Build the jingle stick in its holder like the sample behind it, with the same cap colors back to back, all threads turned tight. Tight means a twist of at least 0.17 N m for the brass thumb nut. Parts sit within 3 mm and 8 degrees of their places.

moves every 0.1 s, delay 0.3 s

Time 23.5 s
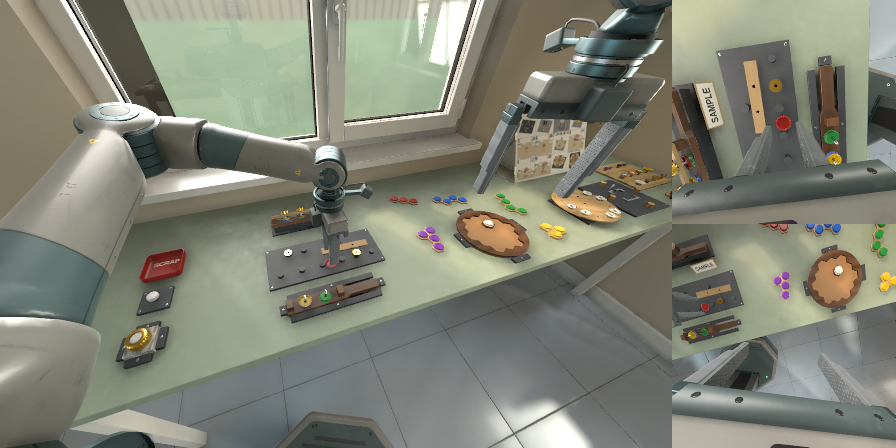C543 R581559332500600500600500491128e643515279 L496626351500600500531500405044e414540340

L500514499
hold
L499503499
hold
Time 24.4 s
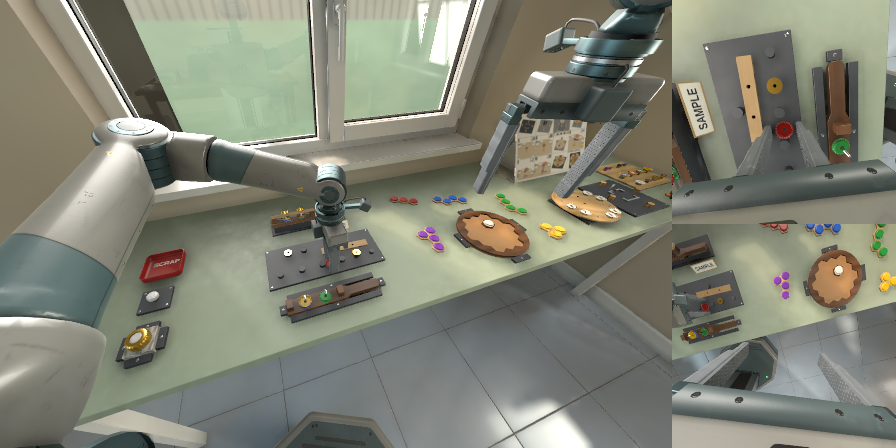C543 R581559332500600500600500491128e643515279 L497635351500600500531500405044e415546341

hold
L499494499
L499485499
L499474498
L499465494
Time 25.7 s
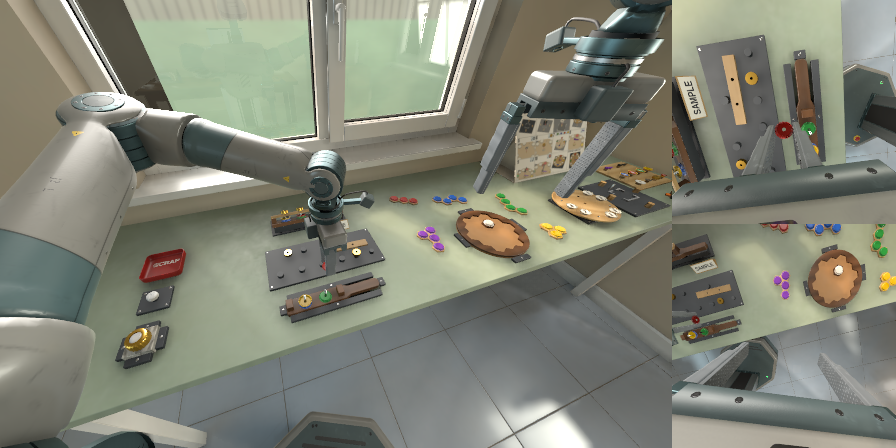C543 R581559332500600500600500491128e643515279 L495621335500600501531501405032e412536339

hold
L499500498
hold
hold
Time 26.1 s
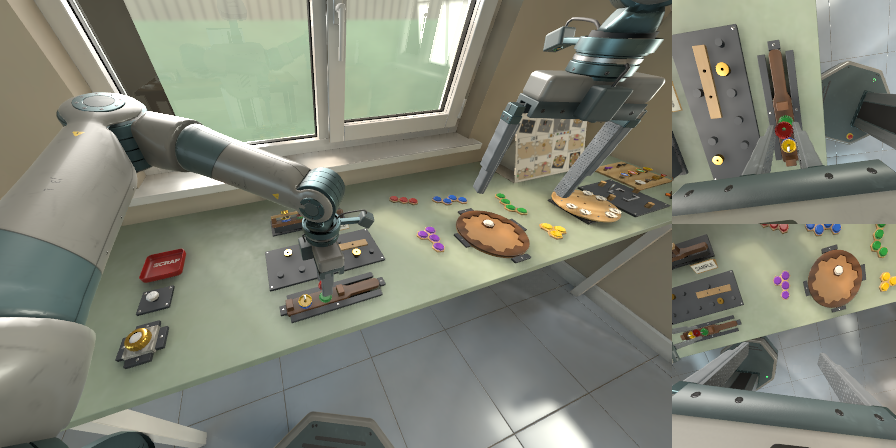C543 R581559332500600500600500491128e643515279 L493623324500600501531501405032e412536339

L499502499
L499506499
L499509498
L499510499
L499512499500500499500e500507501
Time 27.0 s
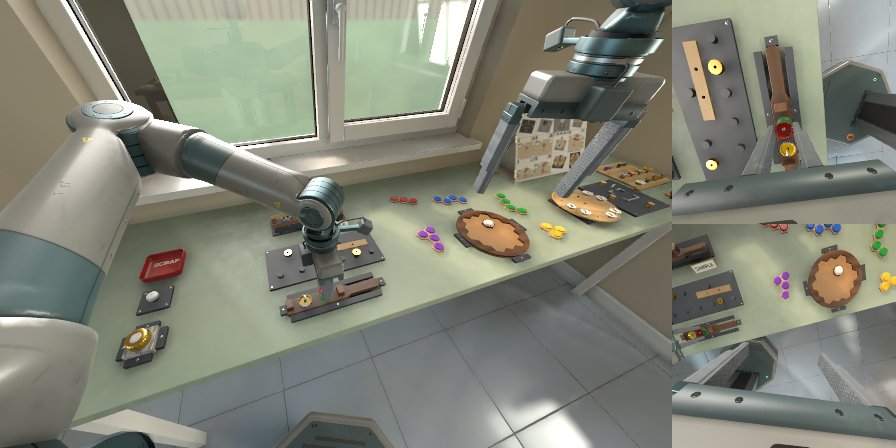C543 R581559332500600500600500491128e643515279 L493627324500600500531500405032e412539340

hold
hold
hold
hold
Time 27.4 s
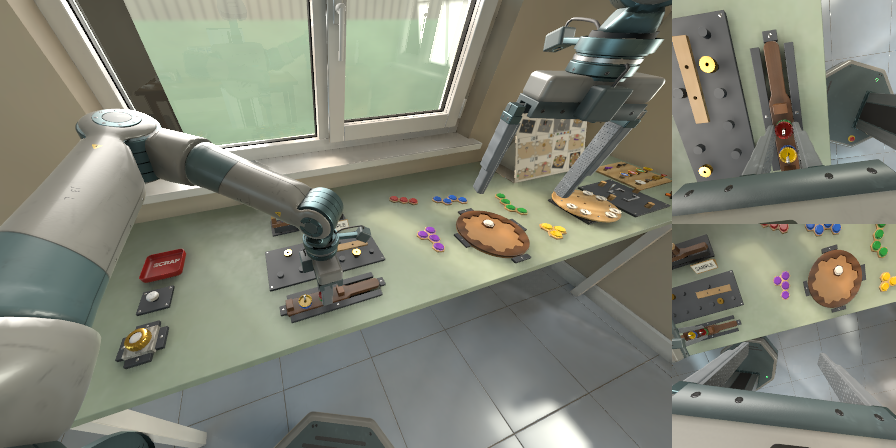C543 R581559332500600500600500491128e643515279 L493632324501600500531500405032e413542340

L499500499500500500510
L499500499500500500508
hold
hold
L500498499
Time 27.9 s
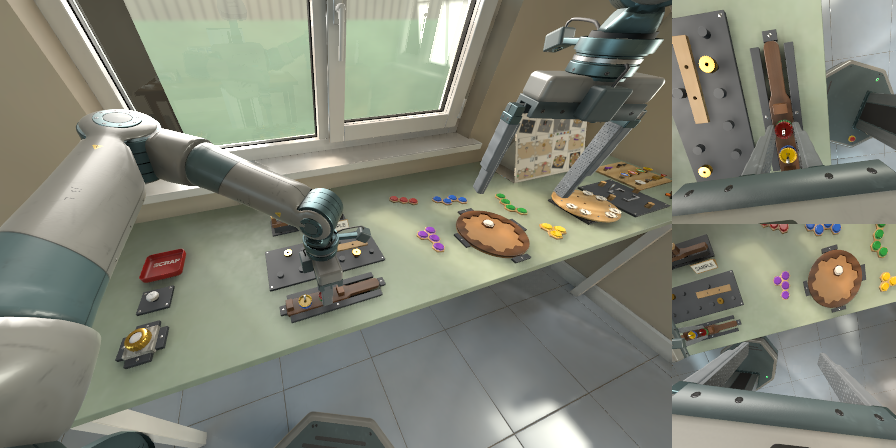C543 R581559332500600500600500491128e643515279 L493632324501600500531500405042e413542340

L500491499
L500482500
L500472502
L501467507
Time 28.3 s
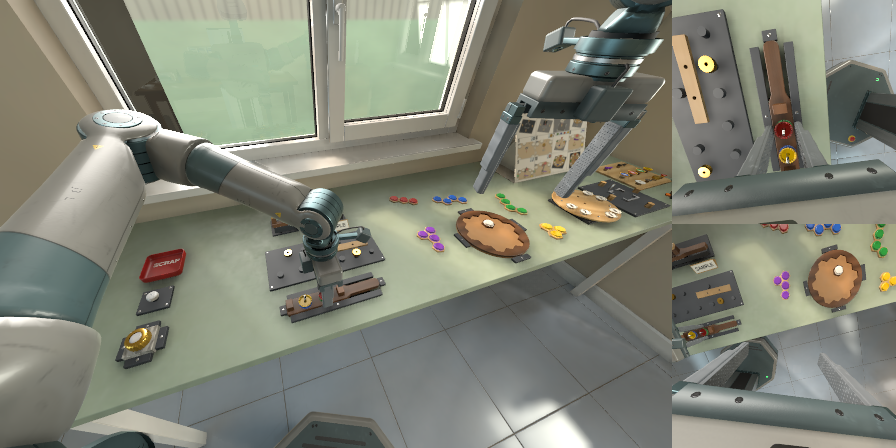C543 R581559332500600500600500491128e643515279 L493632324500600500531500405040e413542340

L507473522
L513485538500501500500e508493501
L518497550
L519503556500502500500
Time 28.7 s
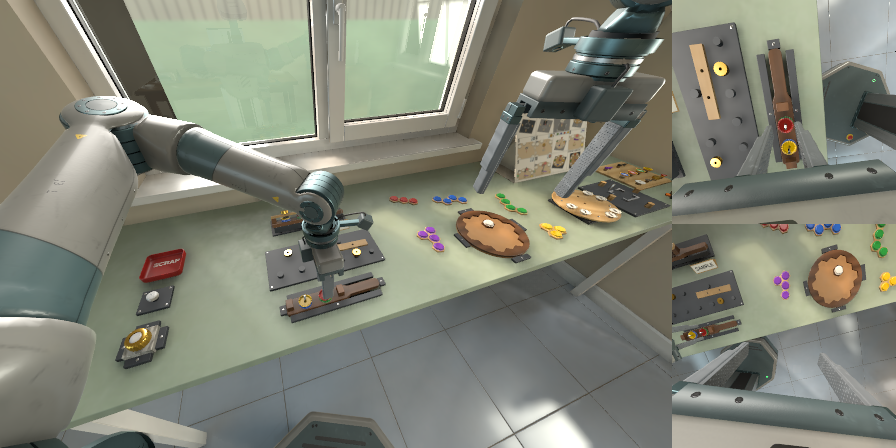C543 R581559332500600500600500491128e643515279 L494623326501600500531500405040e412537339

L520506557
L520506557501502500500
L519506554
L518506550
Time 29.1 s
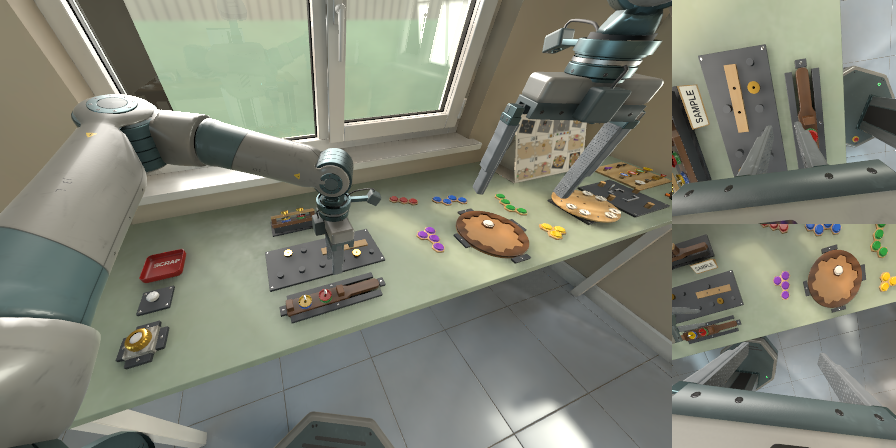C543 R581560332500600500600500491128e643515279 L500622343500600499529499404040e416537340

L514504540501501500500
L510503529
L505501516
L502500507
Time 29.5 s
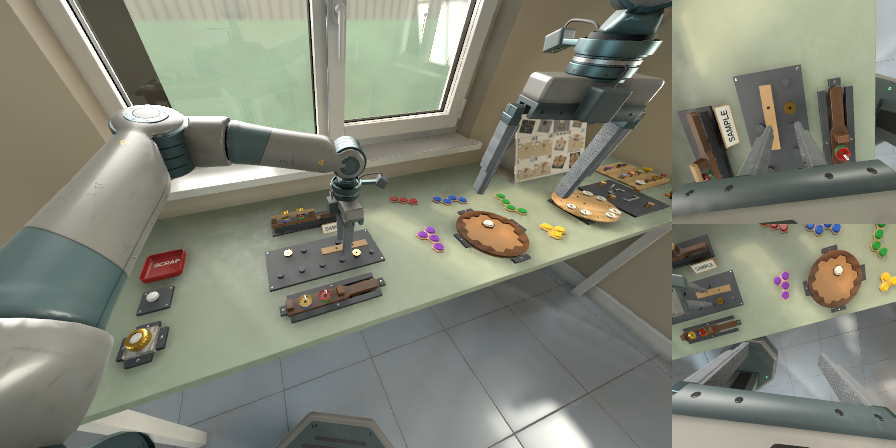C543 R581560332500600500600500491128e643515279 L507624361500600499528499404040e424541342

hold
hold
hold
L499507500501500499494e500501500
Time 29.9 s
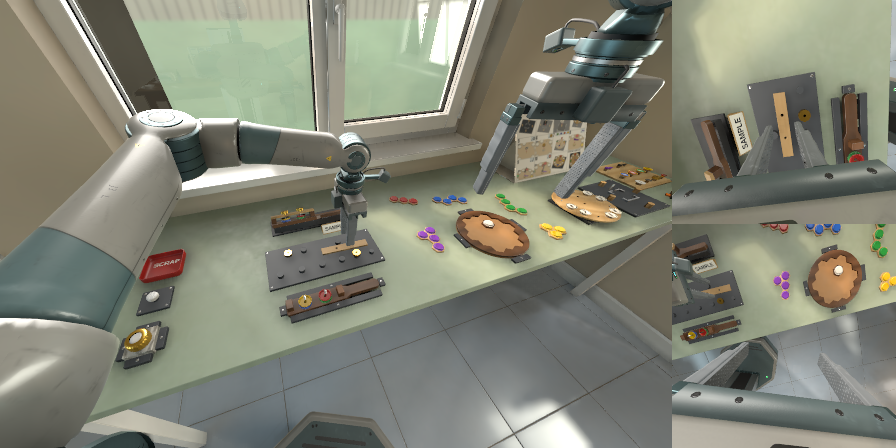C543 R581560332500600500600500491128e643515279 L509625367500600500527500404040e428543343

L499514500e502506501
L499520500
L500522500
L499519500
L499515499
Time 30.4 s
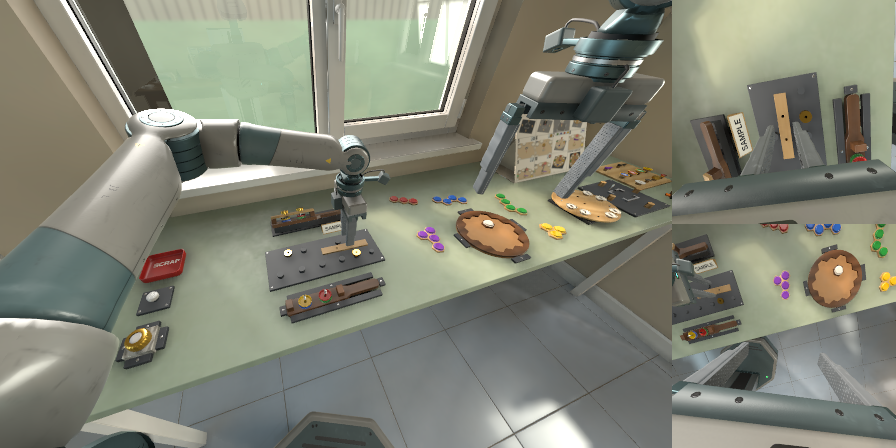C543 R581560332500600500600500491128e643515279 L509627367500600500527500404034e428543343

hold
L499503499
hold
hold
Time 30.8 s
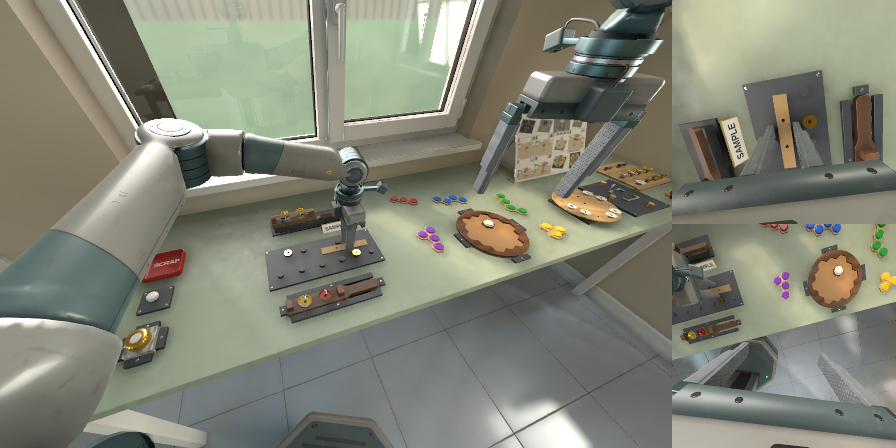C543 R581559332500600500600500491128e643515279 L509634368501600500527500404034e429547344

L499500499500500500485
hold
hold
hold
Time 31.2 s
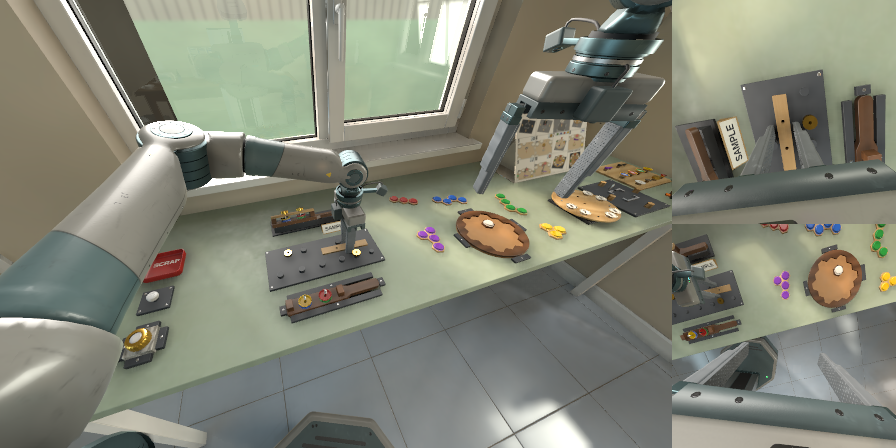C543 R581559332500600500600500491128e643515279 L509635367501600500527500404032e429548344

L499495499
L499486499
L499474498
L497464495
L492465484
L486474468
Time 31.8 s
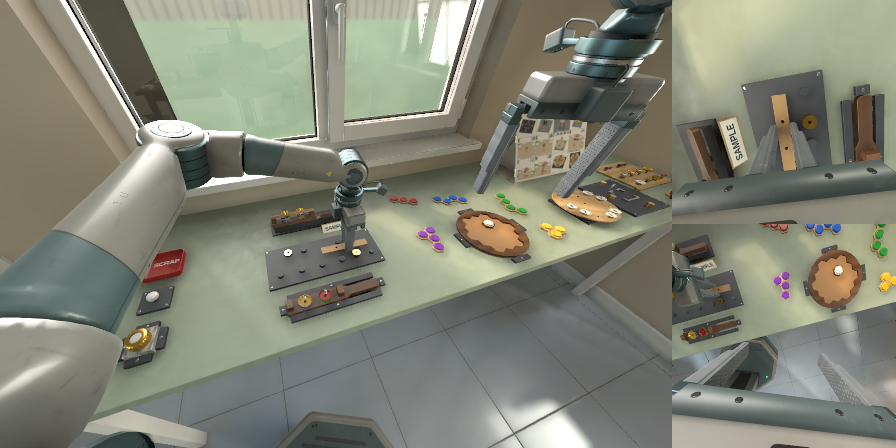C543 R581560332500600500600500491128e643515279 L509633367501600500527500404023e429547344

L479486453500499500500
L474495443499498500500
L473499439e473493493
L473501438499498501500e474492493
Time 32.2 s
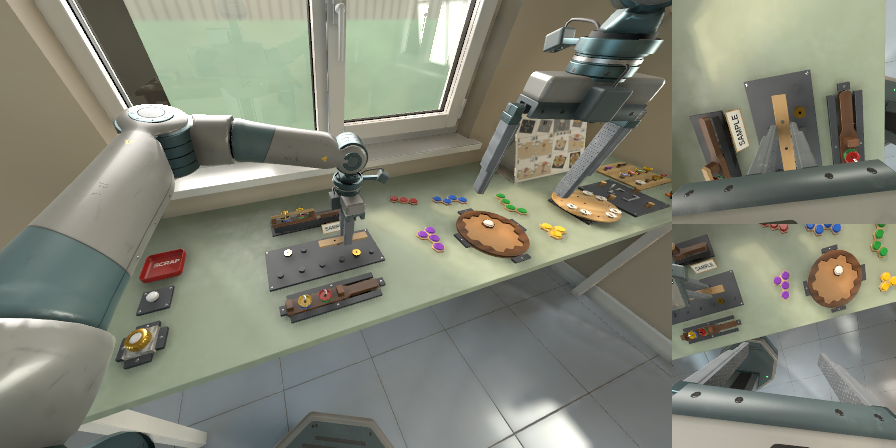C543 R581559332500600500600500491128e643515279 L507623363501600501527501404023e425540342

L474501439e478495494
L474501441499498501500e480496494
L478502450e484499496
L483504462499499500500e489501497
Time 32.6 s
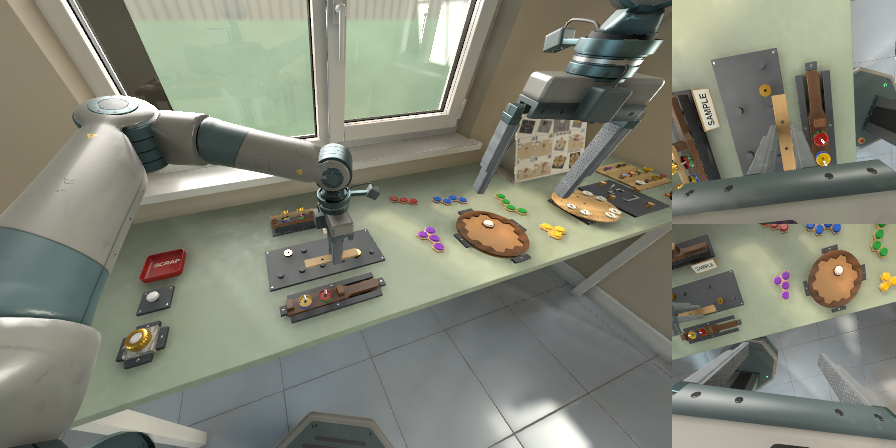C543 R581560332500600500600500491128e643515279 L498622343501600501529501404023e415537340

L489505476e493504499
Le497502499
L498501495
hold
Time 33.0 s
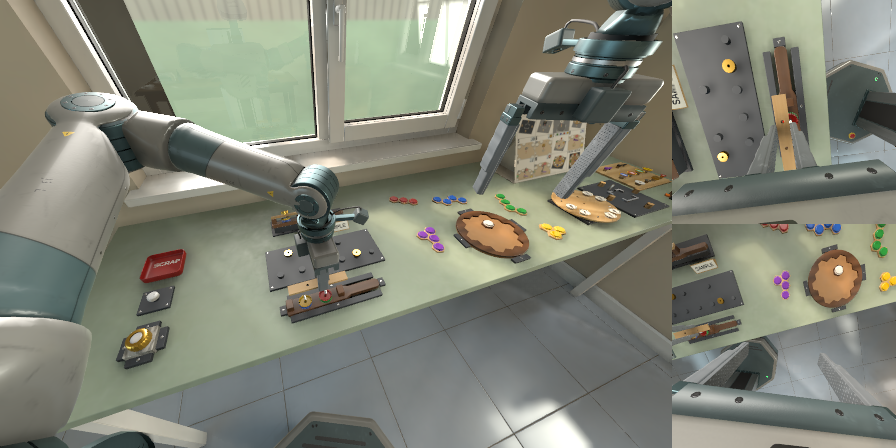C543 R581560332500600500600500491128e643515279 L491623326500600501531501405023e409536338

hold
hold
L498503499
L498507499
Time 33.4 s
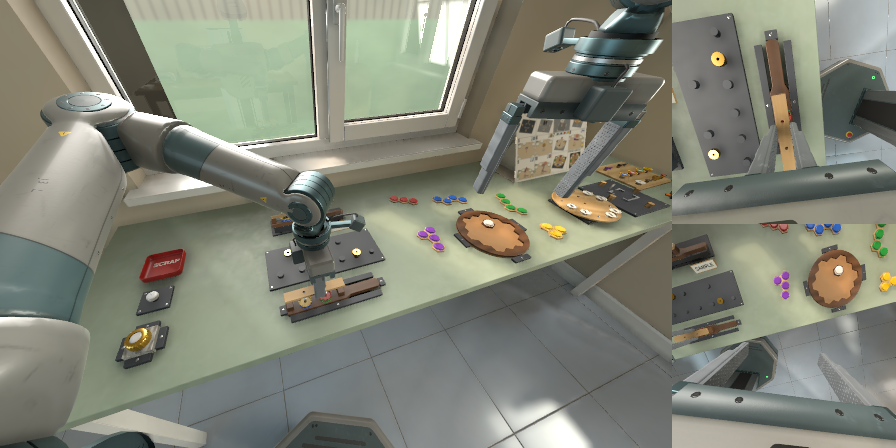C543 R581559332500600500600500491128e643515279 L489623323500600500531500405023e408535338

L498510499
L499511499
L499511499
L499512499
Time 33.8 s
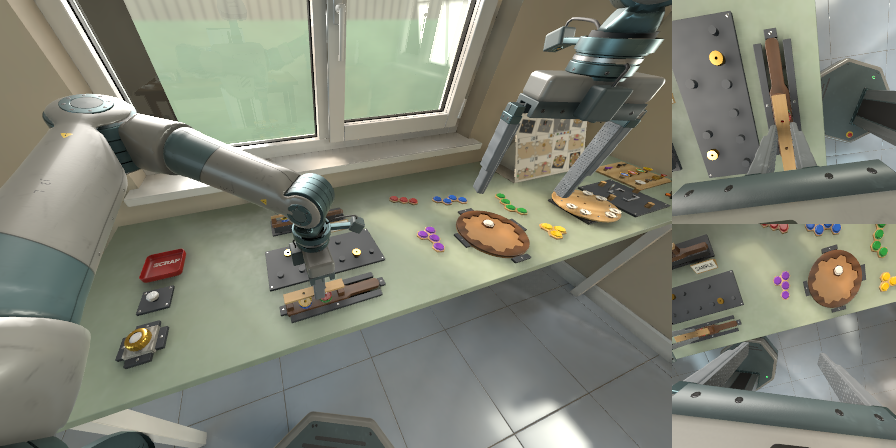C543 R581559332500600500600500491128e643515279 L489625323500600500531500405023e408536338

L499508499
hold
hold
L499500499500500500512
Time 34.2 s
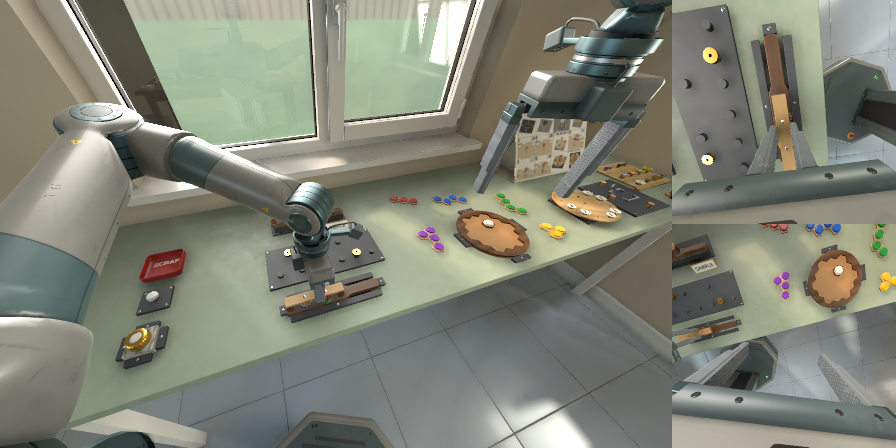C543 R581559332500600500600500491128e643515279 L489629323500600500531500405023e408539338

hold
hold
hold
L499497500
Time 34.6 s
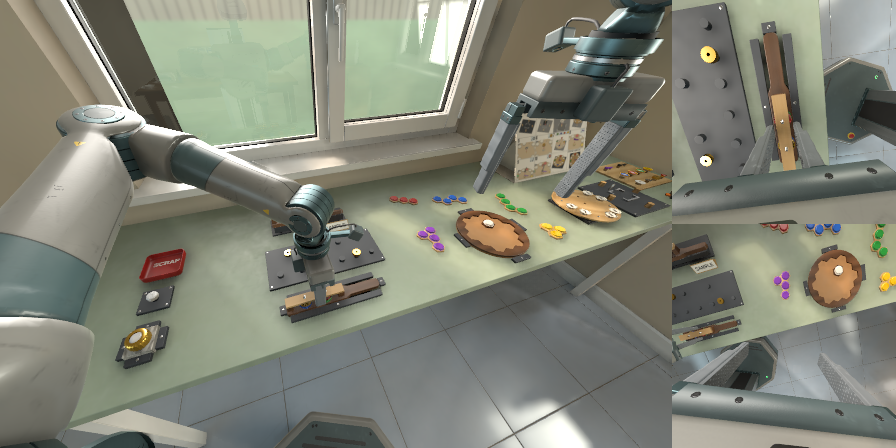C543 R581559332500600500600500491128e643515279 L489629323500600500531500405035e409540339

L499489500
L498480501500498500500
L492475510500490500500
L484476522500480500500
L473485536500467500500e467491486
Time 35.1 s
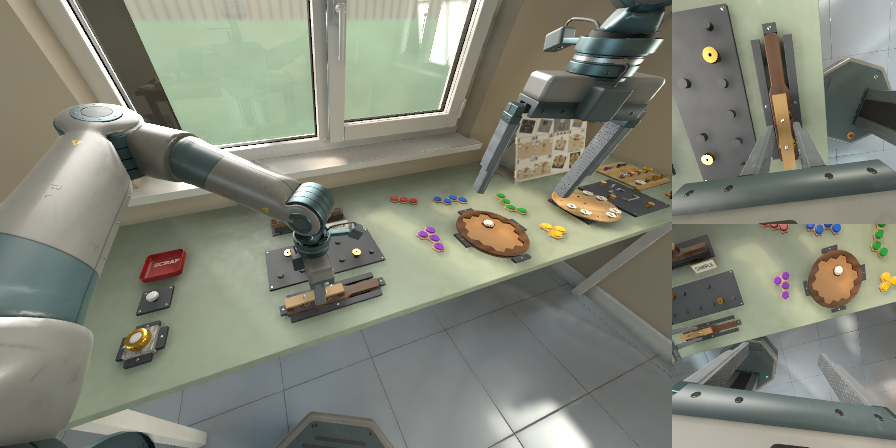C543 R581559332500600500600500491128e643515279 L489628323500600500531500405035e408539338

L465496547500457500500e464499485
L461503554500452500500e463505485
L460506555500450500500e467507486
L462506552500453500500
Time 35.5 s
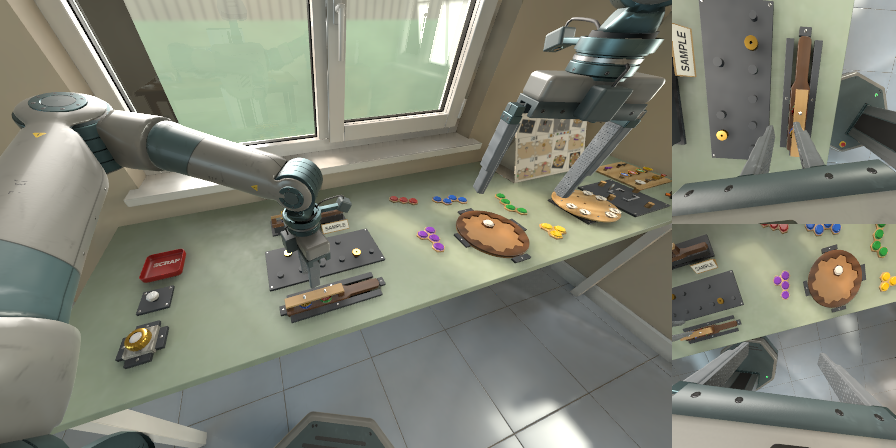C543 R581559332500600500600500491128e643515279 L483621331500600500555500417035e402535335

L466505546501458500500
L474504536501468500500
L482502525501477501500
L489501514501487501500
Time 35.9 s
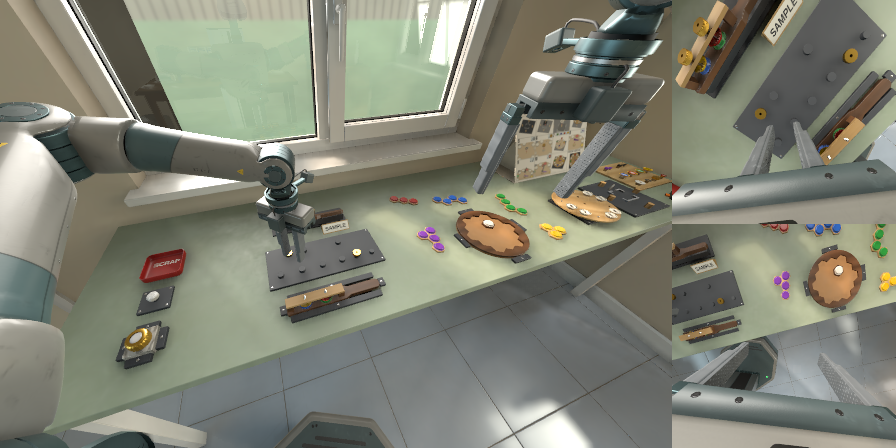C543 R581560332500600500600500491128e644515279 L470623350501600499592499461035e390537330

hold
hold
hold
hold
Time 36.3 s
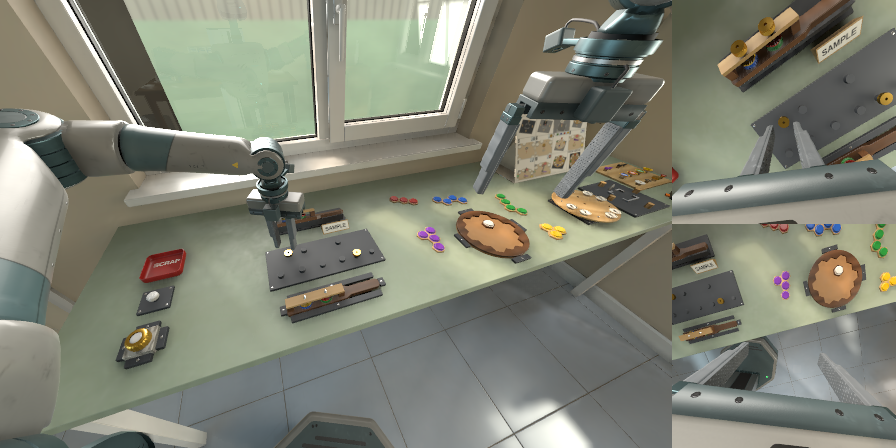C543 R581560332500600500600500491128e644515279 L464624359500600500599500487035e386539328

L500506499
L500514500
L500521500
L500522500
L500518500
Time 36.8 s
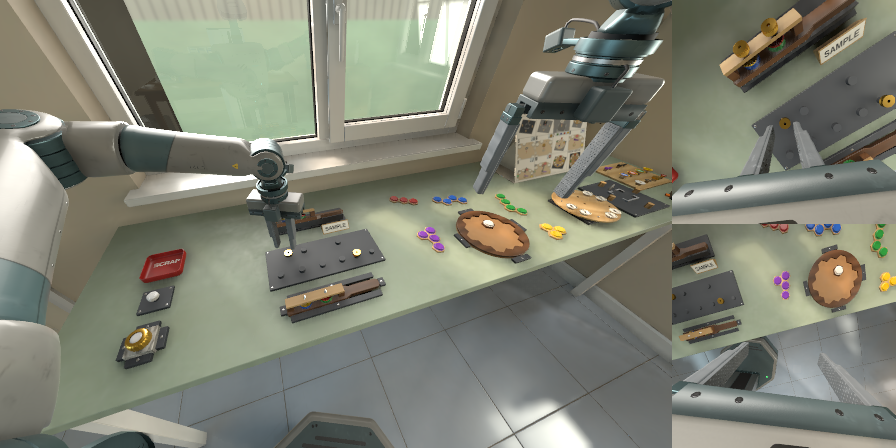C543 R581559332500600500600500491128e643515279 L464625359500600500599500487035e386539328

L500514499
hold
L500503499
hold
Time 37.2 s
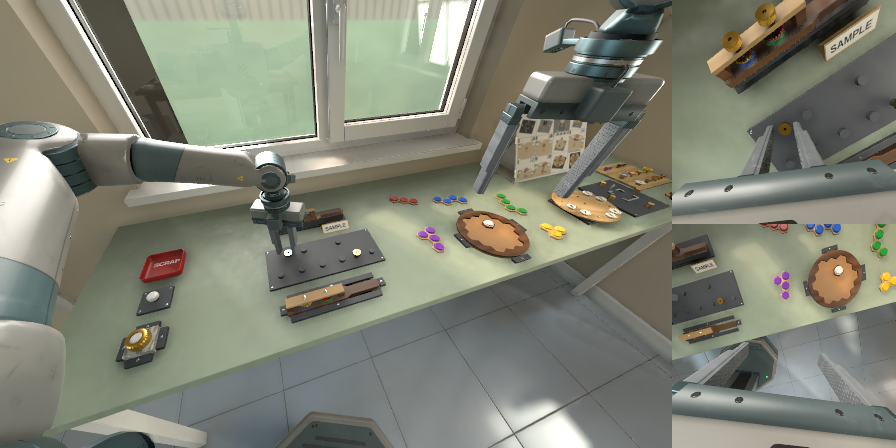C543 R581559332500600500600500491128e644515279 L464633359500600500599500487035e387543329

hold
hold
L499499499500500500483
hold
hold
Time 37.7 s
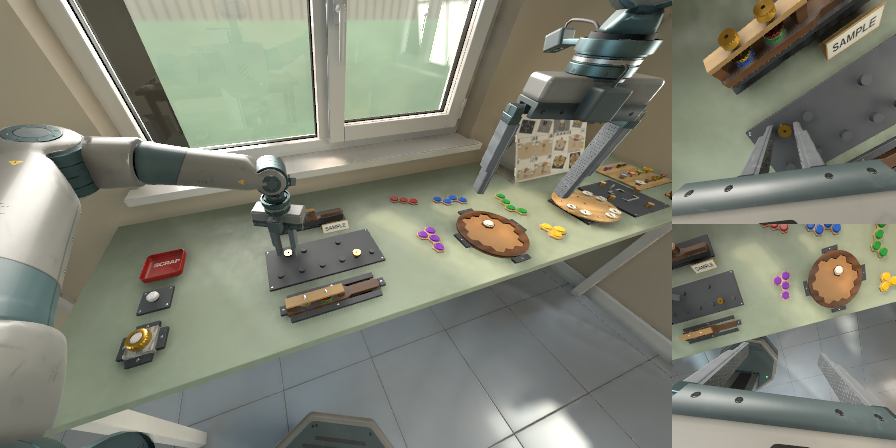C543 R581559332500600500600500491128e644515279 L464634360500600500599500487035e387544330

hold
L500495499
L500486499e500491499
L500475498500499500500e500486498
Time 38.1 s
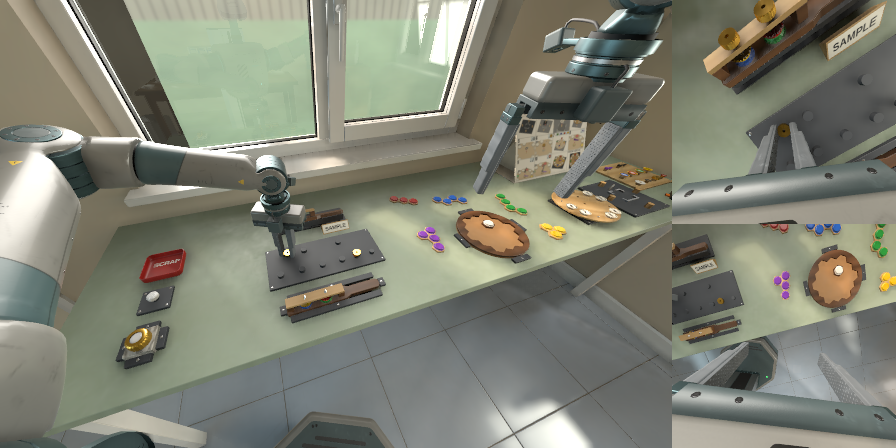C543 R581559332500600500600500491128e644515279 L464634359500600500599500487022e387544330

L501466497500498500500e501479497
L505466487500490500500e501480497
L512473472500478500500e505482499
L518484458500466500500e507486501
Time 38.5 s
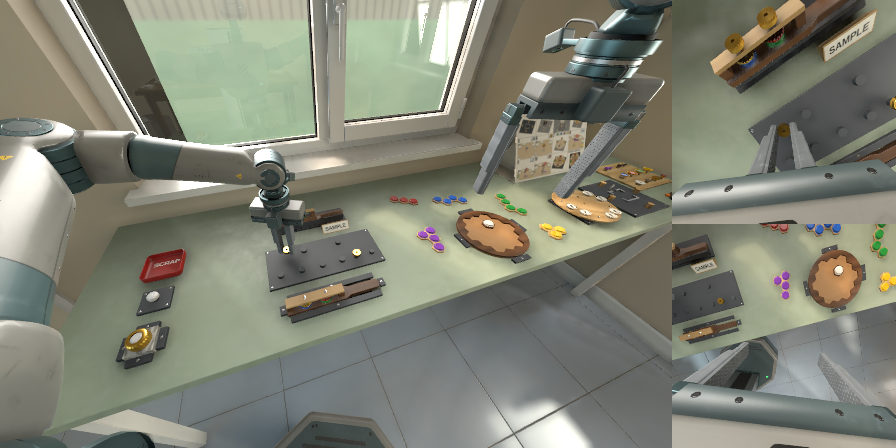C543 R581560332500600500600500491128e644515279 L464629359500600500599500488022e387542329

L522493449500458500500e511489504
L523499445499455500500e517491507
L524501444499454499500e520490508
L523501445499455499500e523490509
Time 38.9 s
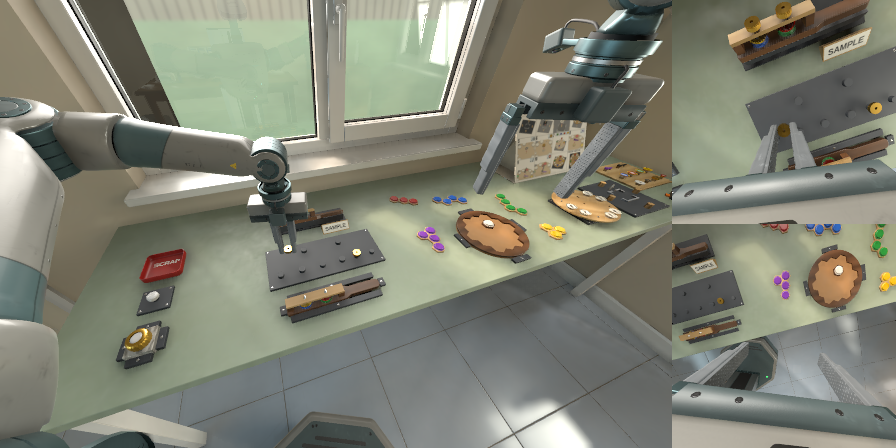C543 R581560332500600500600500491128e644515279 L468621350500600501599500516022e387535328

L521500449499458500500e524493510
L518501457499464500500e524495510
L513503469499474500500
L508504480499483500500
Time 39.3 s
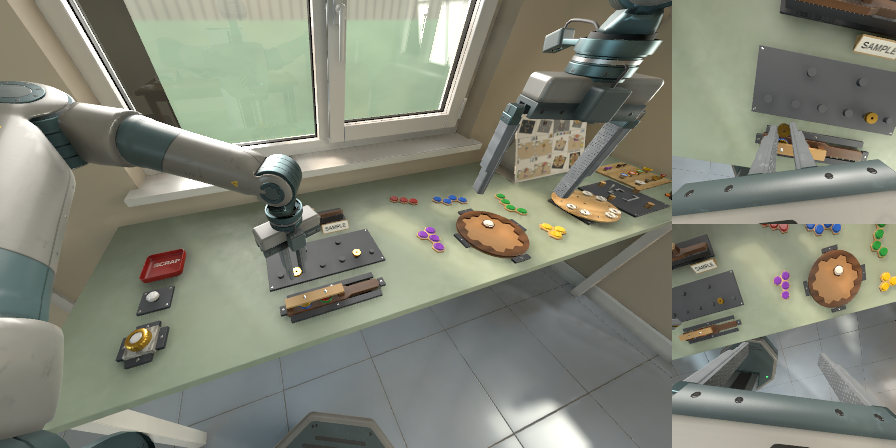C543 R581560332500600500600500491128e643515279 L476621331500600501576499565022e394531331

L504503489
hold
L500500498500499499500
hold
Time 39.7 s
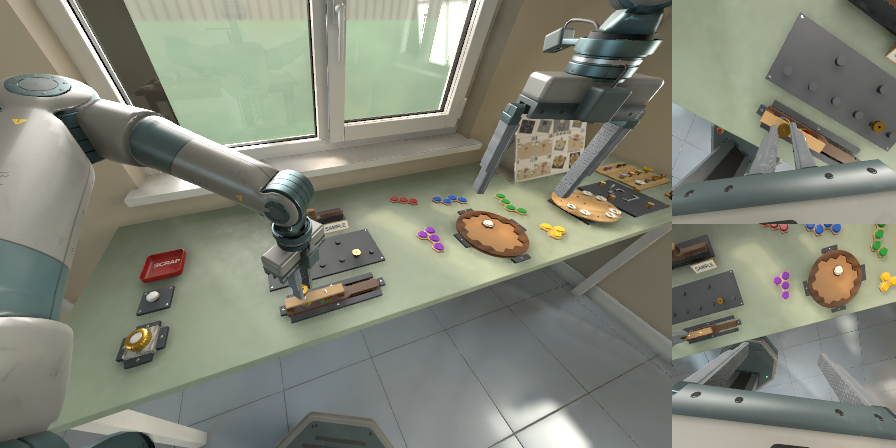C543 R581560332500600500600500491128e643515279 L481622321500600500554500584022e401529334

hold
L499502500
L500505500
L500507499501500500500
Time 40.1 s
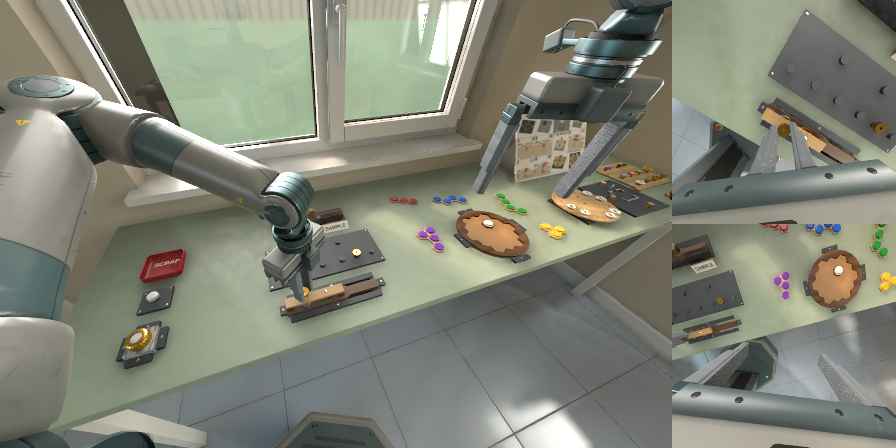C543 R581560332500600500600500491128e643515279 L481622320500600500552500585022e401530334

L500507499
L499507499
L499507499
hold
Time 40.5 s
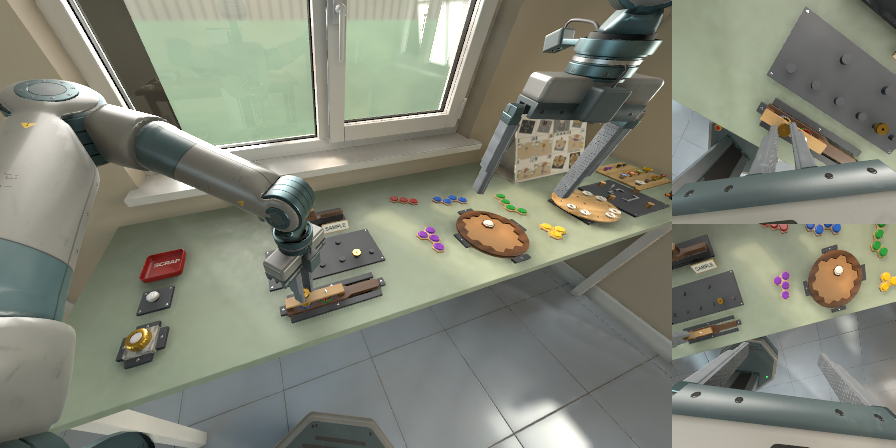C543 R581560332500600500600500491128e643515279 L481624320500600500552500585022e401531334

hold
hold
hold
L499500499500519500490
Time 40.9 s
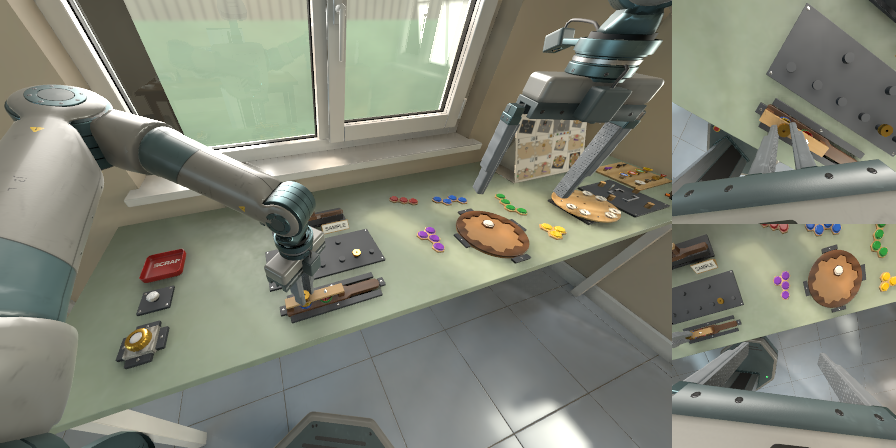C543 R581560332500600500600500491128e643515279 L481626320500600500552500585022e402533335

L499500499500538500500e500501500
L499500499500556500500
L499500499500564500500e500501500
L499500499500568500500
L499500499500570500500e500501500
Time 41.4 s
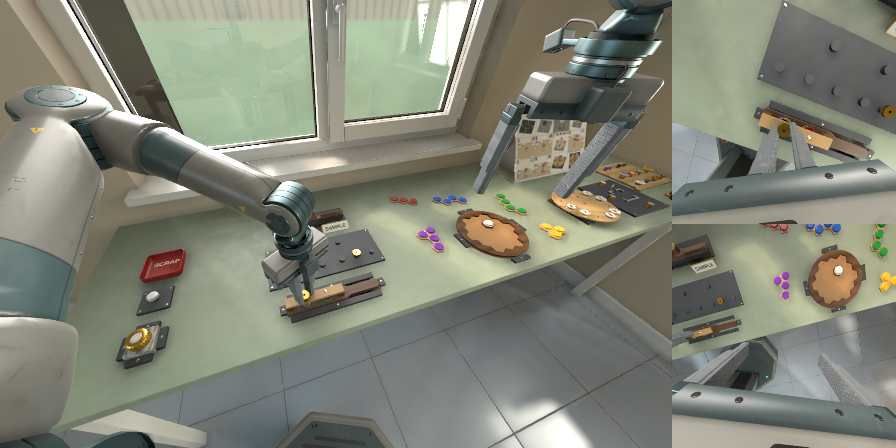C543 R581560332500600500600500491128e643515279 L481626320500600500573500568022e402533335

L499500499500571500500
L499500499500571500500
L499500499500571500500e500501500
L499500499501571500500
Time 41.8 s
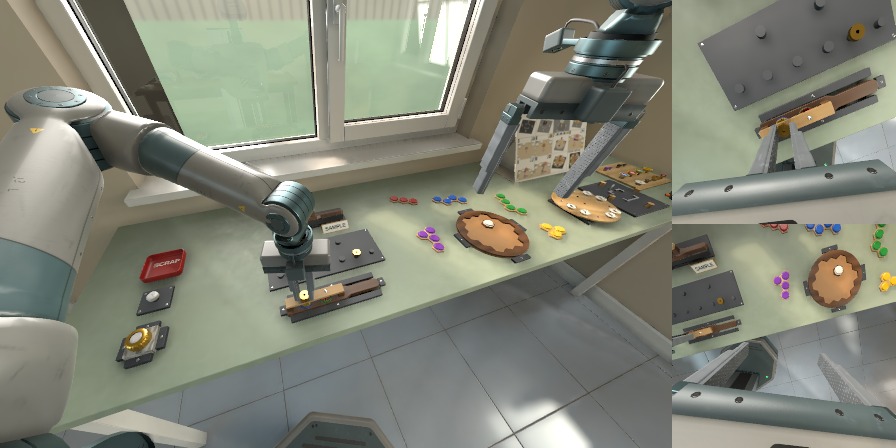C543 R581560332500600500600500491128e643515279 L481626320500600500600500493021e401533335

L499500500501571500500
L499500500500570500500e500501500
L499500500500570501500
L499500500500570500500
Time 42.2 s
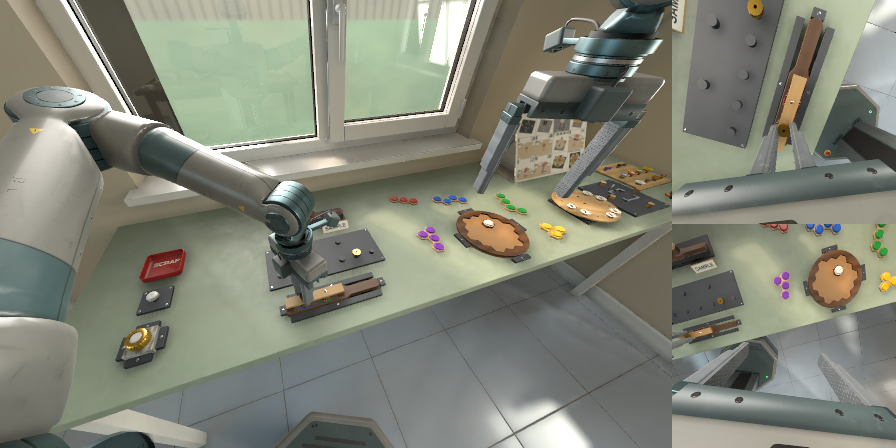C543 R581559332500600500600500491128e643515279 L481626320500600500560500420021e401533335

L499500499501571500500e500504501
L499500499500571500500
L499500499500571500500e501500500
L499501499500571500500
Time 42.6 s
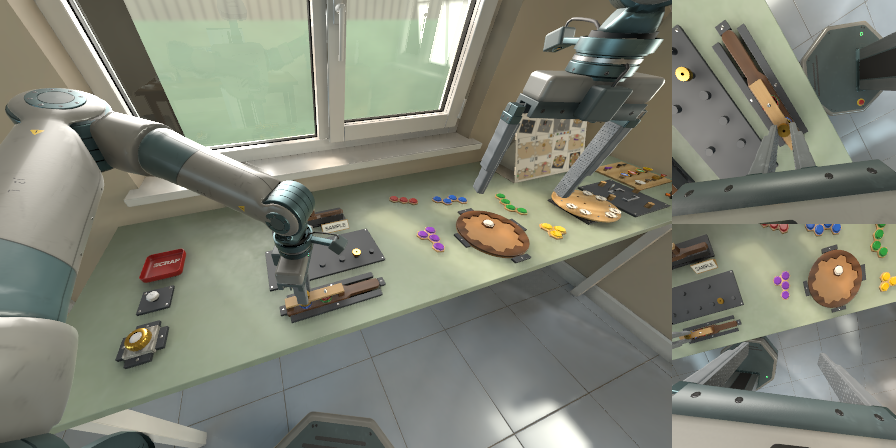C543 R581559332500600500600500491128e643515279 L481626320500600500481500402021e401534335

L499501499500571500500
L499500499501571500500e501501500
L499501499501571500500
L499501499500570500500
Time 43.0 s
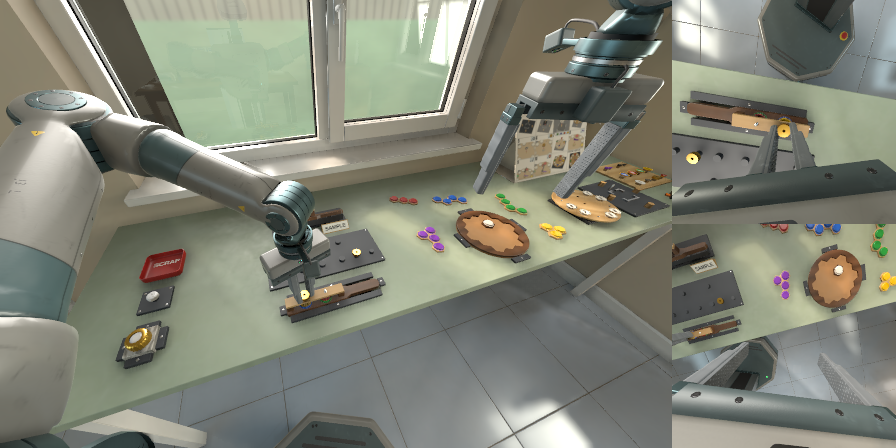C543 R581559332500600500600500491128e643515279 L481626320500600500413500450021e401534335

L499501499500570501500e501503502
L499501499500571501500
L499501499500571500500e501499500
L498501499500571500500
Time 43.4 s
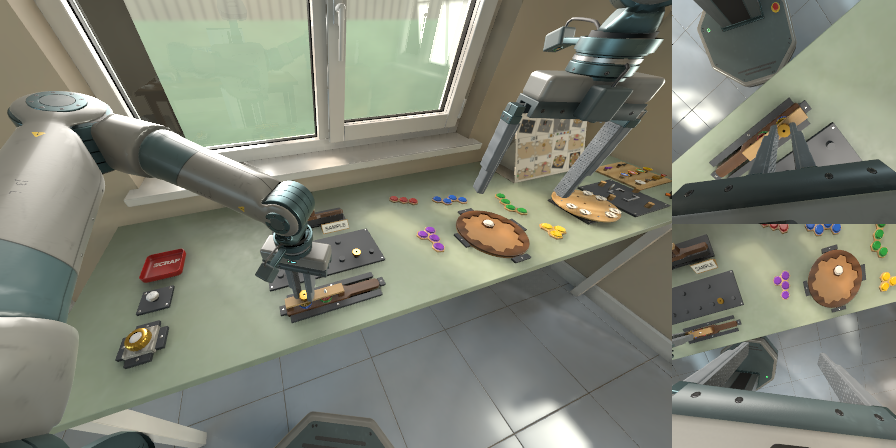C543 R581559332500600500600500491128e643515279 L481626320500600500405500532021e401535335

L498501499500569500500
L498501499501551501500
L498501499501528500500
L498501499500511500500
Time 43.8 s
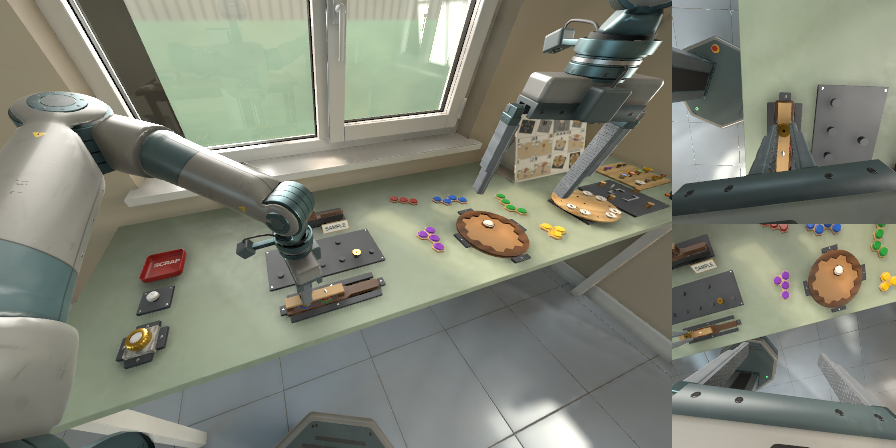C543 R581559332500600500600500491128e643515279 L481626320501600500462500593021e401535335

L498501499500503500500
hold
hold
L498501499500499501512
